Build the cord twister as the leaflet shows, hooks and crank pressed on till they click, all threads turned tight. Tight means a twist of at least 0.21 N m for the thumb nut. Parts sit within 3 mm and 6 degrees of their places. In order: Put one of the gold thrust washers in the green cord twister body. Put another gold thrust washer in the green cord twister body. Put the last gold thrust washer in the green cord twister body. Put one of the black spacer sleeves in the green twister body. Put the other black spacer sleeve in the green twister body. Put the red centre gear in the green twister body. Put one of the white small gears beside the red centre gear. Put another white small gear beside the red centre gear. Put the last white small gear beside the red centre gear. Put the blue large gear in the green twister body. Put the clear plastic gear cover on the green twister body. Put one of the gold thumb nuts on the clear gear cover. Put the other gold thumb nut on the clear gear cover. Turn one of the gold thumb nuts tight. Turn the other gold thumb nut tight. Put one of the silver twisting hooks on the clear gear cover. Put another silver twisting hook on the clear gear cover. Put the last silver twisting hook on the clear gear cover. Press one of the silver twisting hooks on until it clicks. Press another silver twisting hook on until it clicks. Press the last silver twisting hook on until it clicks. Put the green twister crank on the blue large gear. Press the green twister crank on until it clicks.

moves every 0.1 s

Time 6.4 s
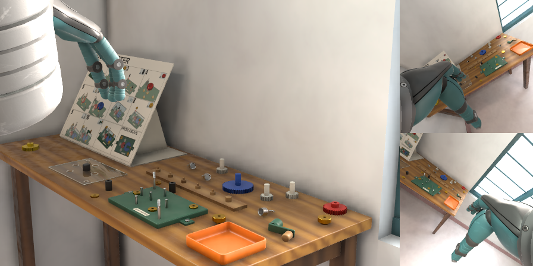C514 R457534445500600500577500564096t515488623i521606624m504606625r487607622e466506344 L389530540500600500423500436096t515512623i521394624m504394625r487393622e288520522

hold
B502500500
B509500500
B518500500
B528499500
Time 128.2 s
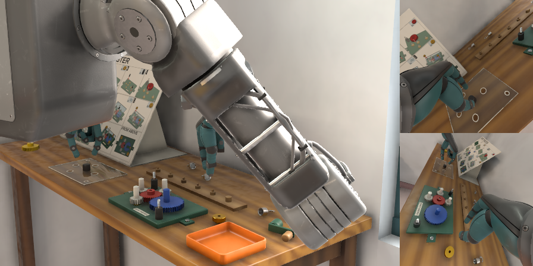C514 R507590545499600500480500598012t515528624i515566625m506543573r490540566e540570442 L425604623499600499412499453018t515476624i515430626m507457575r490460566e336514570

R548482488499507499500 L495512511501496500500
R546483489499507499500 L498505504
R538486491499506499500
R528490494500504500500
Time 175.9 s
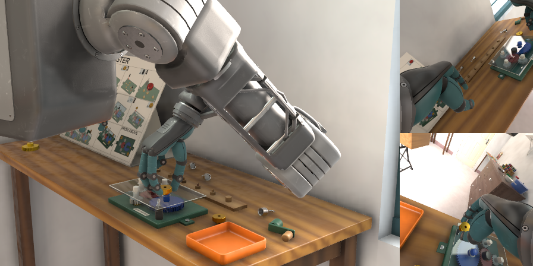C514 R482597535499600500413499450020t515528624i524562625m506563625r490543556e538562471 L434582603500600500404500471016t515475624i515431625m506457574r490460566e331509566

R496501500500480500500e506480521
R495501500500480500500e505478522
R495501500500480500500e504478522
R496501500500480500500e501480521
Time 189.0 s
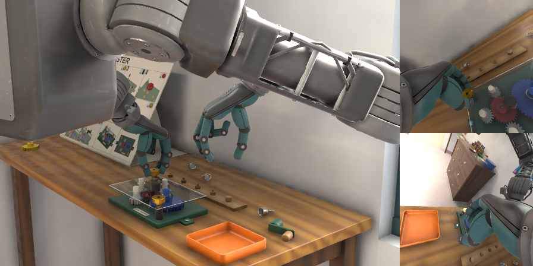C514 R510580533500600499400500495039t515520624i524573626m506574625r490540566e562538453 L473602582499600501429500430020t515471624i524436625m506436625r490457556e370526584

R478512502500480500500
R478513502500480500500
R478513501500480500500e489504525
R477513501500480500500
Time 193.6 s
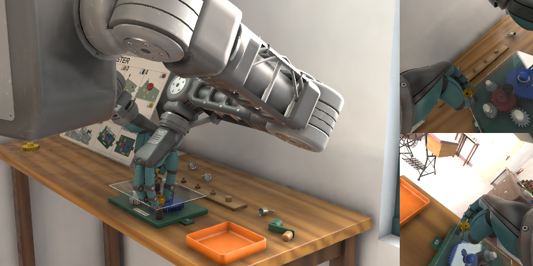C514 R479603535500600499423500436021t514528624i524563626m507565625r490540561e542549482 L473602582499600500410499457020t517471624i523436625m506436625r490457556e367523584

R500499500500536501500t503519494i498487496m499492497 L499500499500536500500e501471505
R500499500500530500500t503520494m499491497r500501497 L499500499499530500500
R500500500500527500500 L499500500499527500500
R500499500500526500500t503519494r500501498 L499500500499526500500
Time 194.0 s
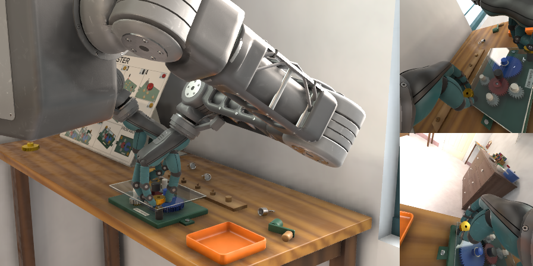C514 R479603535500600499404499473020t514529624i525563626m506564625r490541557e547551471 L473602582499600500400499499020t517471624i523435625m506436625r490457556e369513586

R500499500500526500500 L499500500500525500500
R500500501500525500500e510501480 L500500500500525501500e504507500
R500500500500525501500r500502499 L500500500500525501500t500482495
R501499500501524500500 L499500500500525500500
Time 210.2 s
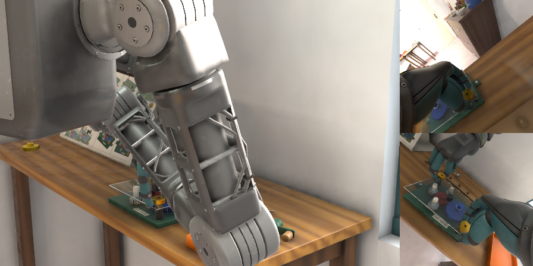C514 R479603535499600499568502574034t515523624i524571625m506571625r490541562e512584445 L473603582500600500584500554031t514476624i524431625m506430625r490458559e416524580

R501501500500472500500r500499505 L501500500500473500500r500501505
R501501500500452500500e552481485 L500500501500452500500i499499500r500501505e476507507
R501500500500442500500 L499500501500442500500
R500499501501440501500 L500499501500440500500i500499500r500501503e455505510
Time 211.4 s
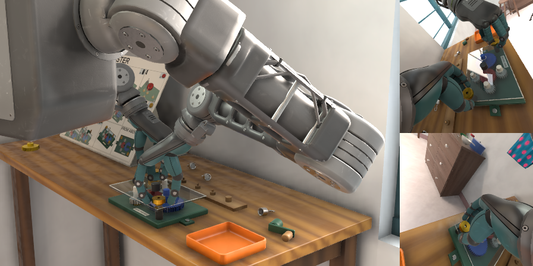C514 R479603536500600499401500517033t515523624i524571625m507570625r490541566e550556457 L473603583498600501409498541032t515477624i524429625m506430625r490460566e372522585

R499500500500467501500 L499500499500467499500
R500500500500469500500 L500499499500469499500e488496498
R500500500500468499500 L500500498500469499500e485514494
R500500500500468500500 L500500498500468499500e486526491
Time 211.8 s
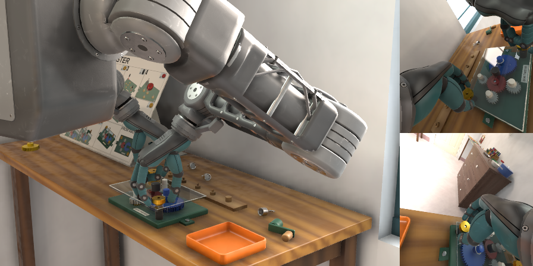C514 R479603536499600500403499478033t515523624i524571625m507570625r490541566e547554468 L473603582499600500400499504032t515477624i524429625m506430625r490460566e366521584

R500500499500467500500 L501500499500467500500e487532489
R500500499500464500500 L501499500500464500500e492539486
R500500500500456499500 L501500501500455500500e499547483
R499500501500454499500 L500500501501452499500
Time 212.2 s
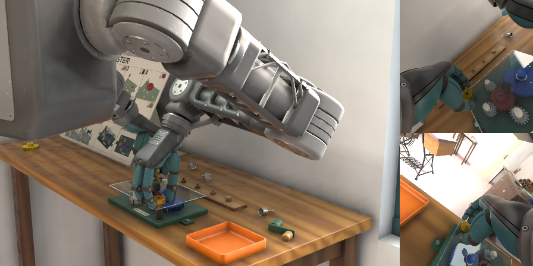C514 R479603535499600500434499425033t515523624i524571625m507570625r490541566e541551480 L473603582499600499416498446032t515477624i524429625m506430625r490460566e363536578

R499499500500469500500 L500499501501467499500
R500499500500488500500
hold
Rt500504500i500495500m500496500 Lt500495500i500504500m501505500
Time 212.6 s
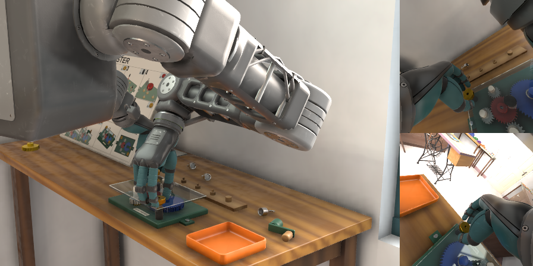C514 R479603535499600500449499414033t515523624i524571625m507570625r490541566e538549486 L473603582499600500428500430032t515477624i524429625m506430625r490460566e365542577

L500500500500500500500
Rt500504500i500495500m500496500 Lt500495500i500504500m500505500
Rt500504500i500495500m500496500 Lt500499500i500504500m500505500
Rt500499500i500495500m500496500 Lt500501500i500504500m499500500
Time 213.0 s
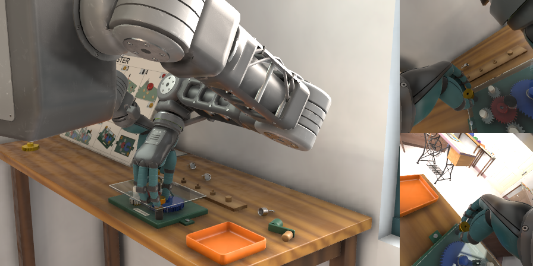C514 R479603535499600500448499414024t515526624i524565626m507565625r490541566e538549486 L473603582500600500428500430024t515473625i524434625m506435626r490460566e365542577

Ri500494500m499500500 Li500505500
Rt500506499i499498499m500498499 Lt501495499i499501500m500503499
Rt501514497i499495498m500495498r500500497 Lt501487497i499504498m500507498r500500498
R500501501500504500500t501515496i499494497m500494497 L500501499500505500500i499505498r500500497
R500501500500523500500i499493498r500500497 L500501499500523500500t501487497i499506498m500507498
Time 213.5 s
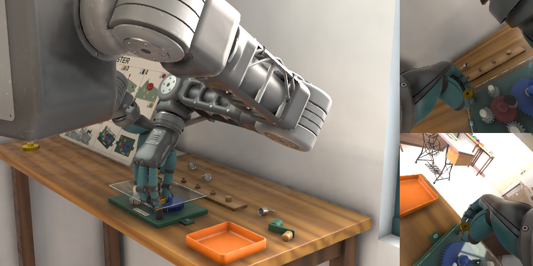C514 R479603536499600500444499417021t515528624i524564625m506564625r490541563e538549486 L473603582499600500425500434021t515472624i524436625m506436625r490460563e365541577

R500500500500541500500t501514497i498491498m499493498r500500497 L500501499500542501500t501486496i499506498r500500497e489472509
R500500500499545500500 L500501499500545500500m500507497r500500497e496459515
R500500500499539500500t502515496i498491497m500492498r500500497 L499501499499539500500t501485496i499507498m500508497e504456516
R501501500500535500500t502517495i499490497m500492497r500500497 L499501499499535500500t501486496i499506499r500500497e511460514
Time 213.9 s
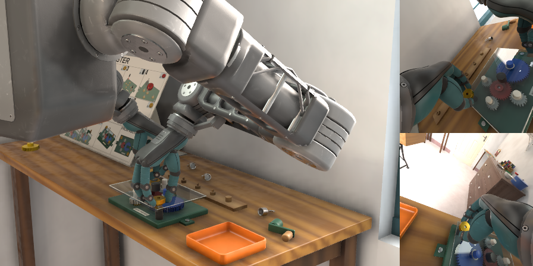C514 R479603535500600499408499462021t515528624i524563626m506564625r490541560e544554474 L473603582499600500401499487021t515471624i524436625m506436625r490460560e363528581

R501501500501534500500t502519494i499489496m500491496 L499501500500534500500t501487497
R501501500500533500500r500501497 L499501500500532500500m500507497r500499497e513486506
R501501500500531501500 L499501500500531501500t501486496i499507498m500508497
R501501500500531500500 L499501500500531501500t501484496i499508498m500509497
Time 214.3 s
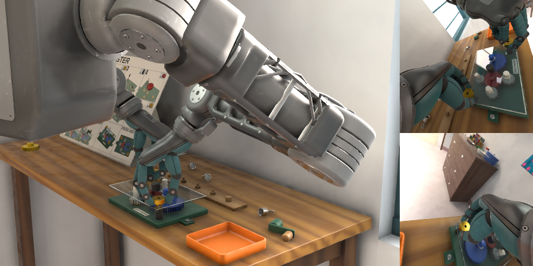C514 R479603536499600499400499507020t515529624i525563625m506564625r490542557e548556462 L473602583499600501405499531021t516471624i524435625m506436625r490459557e368520584

R501501500500536500500r500501499 L500502500499536501500t500482494i499509497m500510496r500499499
R500501500500542500500 L500501500499543501500i499510497
R500501499500548500500e494518463 L500501500499549500500t500482494i498510497r500499499e536512502
R500501499500552500500e484526463 L499501500500554500500r500499499
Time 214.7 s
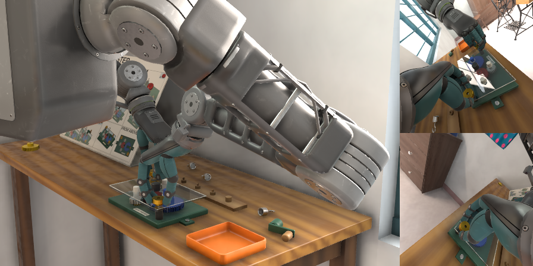C514 R479603536499600499417500555020t515529624i525563625m506564625r490543556e549559450 L473603582500600500433499574020t516471624i524436625m506436625r490458556e378525585

R500501499500556500500 L499501500500557501500
R500501499500558500500 L500501500500558501500
R500501499500559500500 L500501500500559501500e557499494
R500501500499559499500 L499501500501560501500
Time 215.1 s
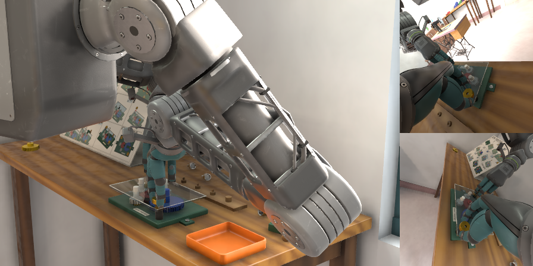C514 R479603535498600499491501600020t515529624i525563625m506564625r490543556e538571440 L473602582500600500517500599020t515471624i524436625m506436625r490457555e399527584

R500501500499560499500 L500501500501560501500
R500501499499560499500 L499501500501560501500e540493490
R500501499500555499500t502513496i498492498m500494498 L499501500500555501500t500487496i499506498m500507497
R500501499499535499500t500504499i499498499m500498499 L500501501500535501500t500496499i500502499m500502499
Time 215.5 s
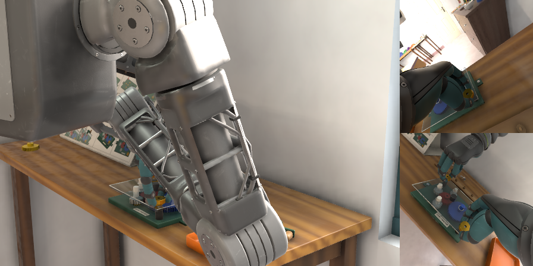C514 R479603535498600500564502576021t515528624i525563625m506564624r490543556e515584443 L473603582500600499582500557021t515472624i524436625m506436625r490457555e415524580

Rt500499500i500501500m500502500 Lt500501500i500498500m500499500
Rt500497500i500503500m500503500 Lt500503500i500496500m500496500
Rt500495500i500506500m500505500r500500501 L500500500t501505500i500495500m500494500r500500501
Rt500495500i499507500m500505501r500498505 Lt501505500i500495500m500494500r500502505
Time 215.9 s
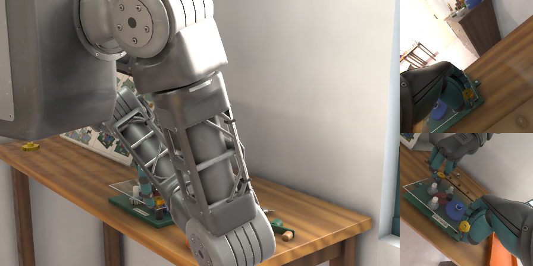C514 R480604535499600499568502573029t515524624i525568625m506568625r490542556e511585445 L473603582499600500584501554030t515476624i524431625m506431625r490457556e416524580

Rt500497500i499505500r500497506 Lt500502500m500497500r500503506
Rt500499500i499501500r500498506 Lr500502507
R500500500500495500500r500500505 L500500500501495500500r500501505
R500500501500475500500 L500500500501475500500r500500504
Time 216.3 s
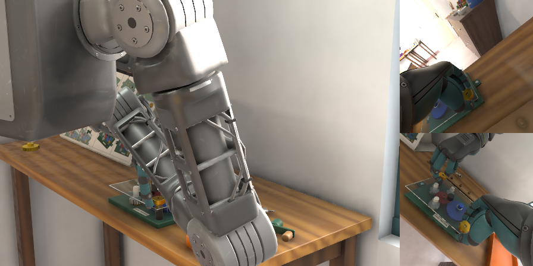C514 R479604535498600499566502575034t515522624i524571625m506571625r490540563e511584444 L473603582499600500583500556033t515477624i524429625m506429625r490460564e416524580

R500500501500454500500r500500503e550482485 L500501500500454500500e478506506
R501499500501442500500 L500501501500442500500
R501499500501440501500 L501500501500440500500e458505510
R500499500500440501500 L499500500500440499500
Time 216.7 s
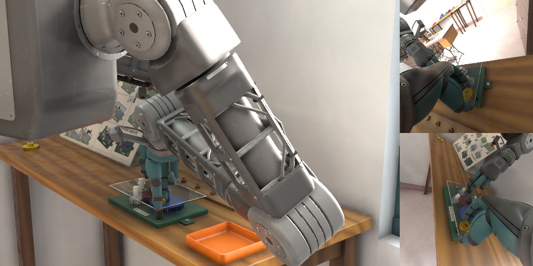C514 R479604535500600498490502600034t515522624i524571625m506571625r490540566e532575440 L473603582499600501516499599033t515477624i524429625m506429625r490460566e404526583

R500499500500441501500 L499500500500440499500e444501508
R500499501500441502500 L499499500500441499500
R501499501500443502500 L499499500500443499500e447495502
R501499501501447502500 L499499500500447499500
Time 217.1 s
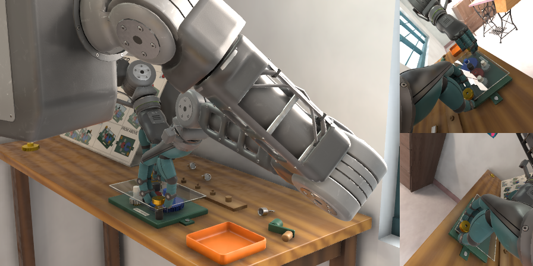C514 R480604535500600499421501562034t515522624i524571625m506571625r490540566e548562447 L473603583498600501439498580033t515477624i524429625m506429625r490460566e383526585

R500499501501450501500 L499500500500450499500e461485499
R499499501500455501500 L499500499500455498500
R499499501500462501500 L500500499500462498500e480482500
R500500500500467501500 L499500499500468499500
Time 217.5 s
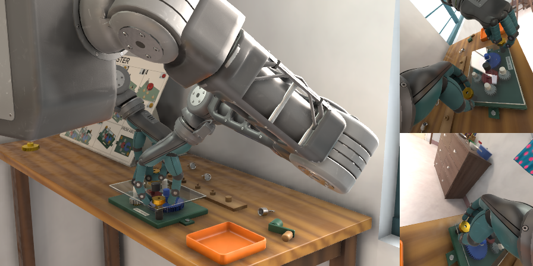C514 R479603536499600500400499507034t515522624i524571625m506571625r490540566e548557459 L473603583499600501405499532033t515477624i524429625m506429625r490460566e370520585

R500500499500469500500 L500499498500470499500e490493499
R500499500500469499500 L500500498500469499500e486510495
R499500501500468499500 L500500498499468500500e485524492
R500500500499468500500 L500500499500467500500e487530490
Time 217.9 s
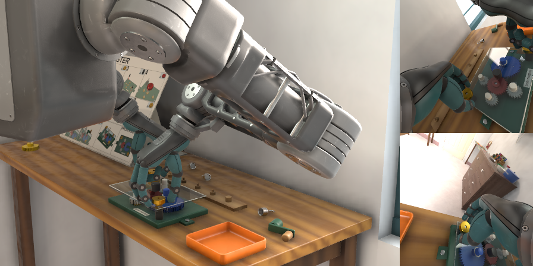C514 R479603536499600500407499463034t515522624i524571625m506571625r490540566e545555470 L472603582498600500401498489033t515477624i524429625m506429625r490460566e365522583

R500500500499466500500 L501499500501465500500e491536488
R500500500500458500500 L501499501501457499500e497545484
R499500500501452500500 L501500501500451499500
R500499500500465500500e487486527 L500500501501464499500
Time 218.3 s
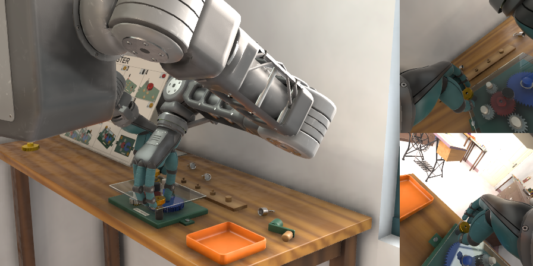C514 R479603535498600500444499417034t515522624i524571625m506571625r490540566e539551483 L473603582499600499424499435033t515477624i524429625m506429625r490460566e364538578

R501499500500484499500 L501499501501484499500
R501500501500497499500 L501500501501496500500
R499500500t500504500i500495500m500495500 Lt500496500i500503500m500504500
Li500504500
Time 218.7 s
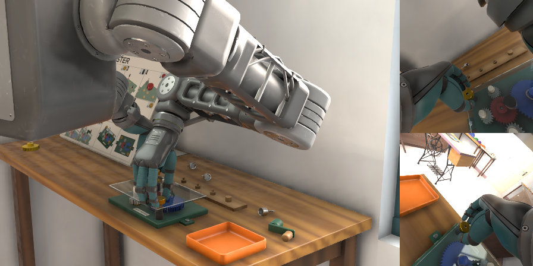C514 R479603535499600499449499414029t515524624i524568625m506568626r490540566e537549486 L473603582500600501429500430030t515475624i524430625m506431625r490460566e366540577

Rt500504500i500495500m500495500 L500500500t500496500m500504500
Rt500504500i500495500m500495500 Lt500497500i500504500m500505500
Rt500504500i500495500m500495500 Lt500501500i500504500
Rt500499500i500499500m500499500 Lm500505500
Rt500507498i499497499m500496498r500500499 Lt500498500i500499500m500501500
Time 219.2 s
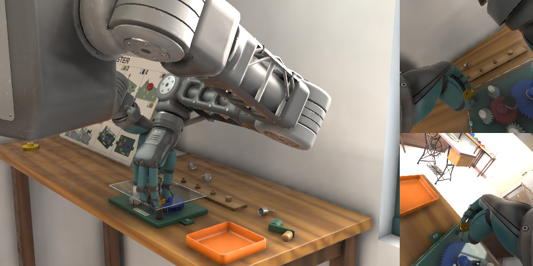C514 R479603535499600499449499414023t515526625i524564626m506564626r490540566e537549486 L473603582500600501429500430024t515474624i524435625m506435626r490460566e366540577

Rt501515496i499494498m500493497r500500497 Lt501490498i499503499m500504498r500500499
Rt502520494i498490497m499490496 Lt501482495i499507498m500507496r500500497
Rm499490496r500500497 Lt501480494i499509498m499510496
R500500500500502500500t502519494i498490497m499489496r500500497 L500500500500502500500m499510496r500500497
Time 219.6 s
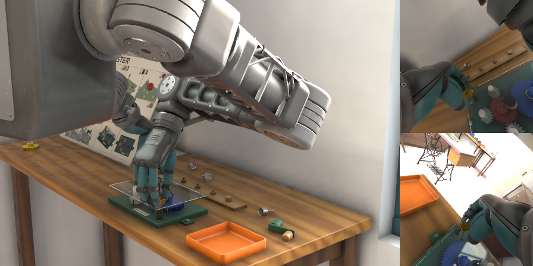C514 R479603535499600499449499414020t515528624i523563625m506563625r490540563e537549486 L473603582500600501429500430021t515471624i524436625m506436625r490460563e366540577

R500500500500518500500r500500497 L500500500500518500500t501484496i499507498m500509497r500500497
R500500500500536500500i499490497r500500497 L500500500499536501500t501488497i499505499m500507498
R500501500500543500500 L499500500499544501500r500500497e490473508
R500501500500539500500t501519494m500490496r500501497 L500501500500540500500t501486496i499506498m500508497e498469511
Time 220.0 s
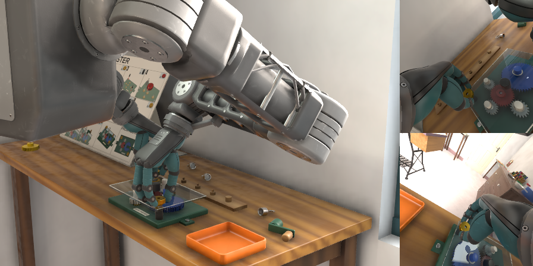C514 R479603535500600499416499446020t515528624i524563625m506563626r490540559e542552478 L473603582499600500405499470021t516471624i524436625m506436625r490460559e362534579

R501500500500535500500 L500501500500535500500t501484495i499508497m500509496r500499497e506468512
R501500500500534500500 L499501500500533500500i499507498e510471511
R501501500500533500500r500501499 L499501501499533500500t500486496i499506498m500508497r500499498
R501501501500533500500 L499501501499533500500t500488497i499505499m500507498r500499499
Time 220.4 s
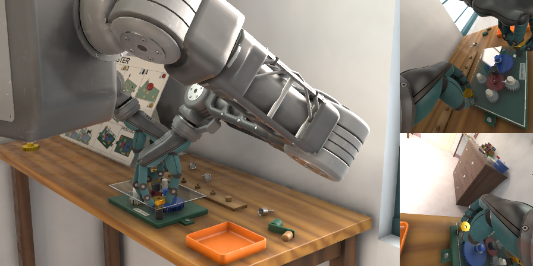C514 R479603535500600499401500485020t515528624i524563625m506563626r490541557e547555466 L473603582499600501401499510020t516471624i524436625m506436625r490459557e366523583

R501501501500533500500 L500501500500533501500t499486496i499507498m500508497r500499499
R501501500500535500500r499501499 L500501500500535501500t499483495i498509498m500509497r500498499e519505503
R501501500500541500500 L500501500500542501500t499482494i498509497m500510496
R501501500500546500500e498513464 L500501501499548500500
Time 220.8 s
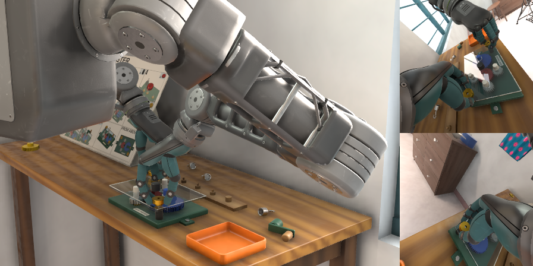C514 R479603535499600499410500543020t515529624i524563625m506564626r489543556e550557455 L473603582499600501423499564020t516471624i524436625m506436625r490457556e373525584

R501501500500551500500e489521463 L500501500499552500500
R501501500500555500500 L500501500500555501500
R501501499500557499500 L500501500500558501500e555503498
R501501499500559499500 L500501500500560501500
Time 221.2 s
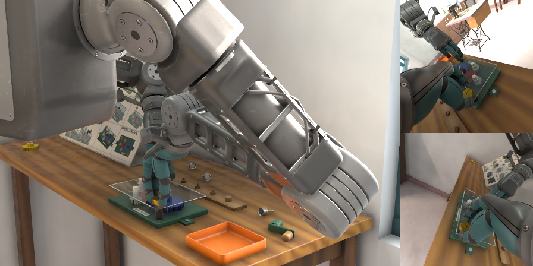C514 R479603535499600499455501590020t515529624i524563625m506564626r489543556e544566442 L473603582500600500480500598020t516471624i523436625m506436625r490456555e391528584

R501501499499560499500 L500501500500560501500e555497492
R501501499499560500500 L500501500501560501500
R501501499499560499500 L500500500501560501500
R501501499499559499500 L500500500501559501500e534492491
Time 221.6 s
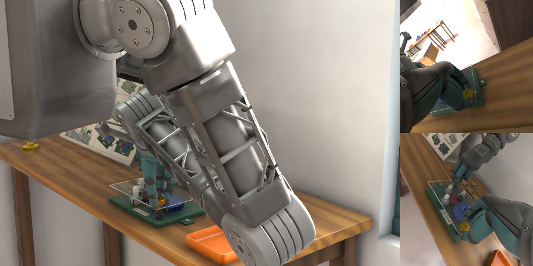C514 R479603535498600499546502589020t515528624i524563625m506563626r489543556e523580441 L473603582501600500567500574020t515471624i523436625m506436625r490456555e410526581

R500501499499541499500 L500500500501541502500
R500501499500519499500 L501500500501519502500t500484495i499507498m500509497
Lt500486496i499506498m500508497
Lt500488497i499505499m500507498
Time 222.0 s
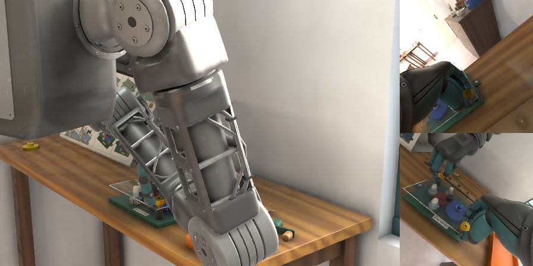C514 R479604535498600500569501573020t515528624i524563625m506563626r489543556e512584445 L473603582499600500584501554021t515471624i523436625m506435625r490456555e416525579

Rt501516495i498491497m500491496 Lt500490498m500506498
Rt500507499i499496499m500496499 Lt500496499i500502499m500503499
Rt500499500i500501500m500501500 Lt500501500i500499500m500499500
Rt500497500i500503500m500503500 Lt500502500i500497500m500497500
R500501499t500496500i500505500m500505500 Lt500504500i500496500m500496500
Rt500495500i500507500m500507500r500499504
Rt500497500i500505500m500505500r501498506 Li500499500m500497500r500501501
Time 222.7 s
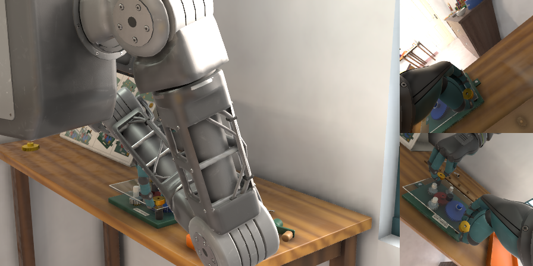C514 R479604535498600499568501573030t515524624i524569626m506569626r489542557e512584445 L473603582499600501584501554029t515475624i524431625m506431625r490456555e416525579

Rt500499500r501498507 Li500499500r500502505
R500500500500498500500i499500500r500499505 L500500500500499500500t500501500r500503506
R500500500500481500500r500500504 L500500499500481499500i500498501r500502507
R501500501500459500500m500499500 L500501500500459499500r500501505e480506506
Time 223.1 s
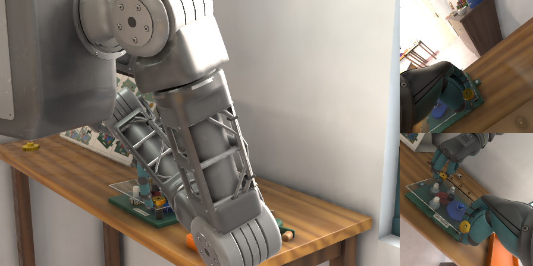C514 R479604535498600499561502579034t515523624i524571626m506571626r490540564e514583444 L473603582499600501579500561032t514476624i524430625m506429626r490460562e415525580

R502500500500444500500 L500501501500444500500r500500504
R501500500500440500500 L500499501500441500500e460505510
R499500500500440501500 L499499500500440499500
R498500500500440501500m500501500 L498499500500440499500e446502509
